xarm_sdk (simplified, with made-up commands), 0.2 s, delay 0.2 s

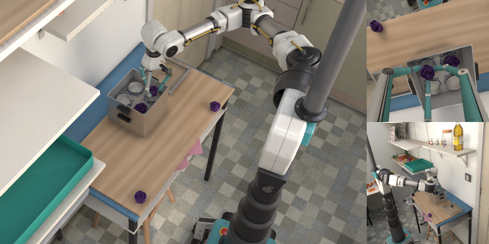R 537 -231 159, 0 0 -100, 81 59 0, 38, tips 0 -27 199, 21 12 199, -22 13 199. Base. Camera 53 949 1640, 17 -58 -79, -92 -38 8
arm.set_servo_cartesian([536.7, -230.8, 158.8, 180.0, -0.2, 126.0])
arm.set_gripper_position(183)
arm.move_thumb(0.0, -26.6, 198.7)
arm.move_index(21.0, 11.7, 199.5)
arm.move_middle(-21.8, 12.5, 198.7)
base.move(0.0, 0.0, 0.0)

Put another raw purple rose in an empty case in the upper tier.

arm.set_servo_cartesian([536.4, -230.9, 135.3, 179.9, -0.2, 125.9])
arm.set_gripper_position(112)
arm.move_thumb(0.0, -24.0, 198.4)
arm.move_index(16.6, 9.3, 198.1)
arm.move_middle(-17.6, 10.1, 197.5)
